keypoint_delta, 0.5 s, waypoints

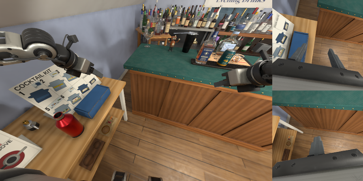R 351 260 288, -3 82 58, 100 1 4, 0. L -206 260 366, 23 82 53, 93 -2 -38, 70. Base. Camera 568, 0 72 70, 100 0 0

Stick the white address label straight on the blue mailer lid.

R500500500500500500500500500 L500500500 B373500500
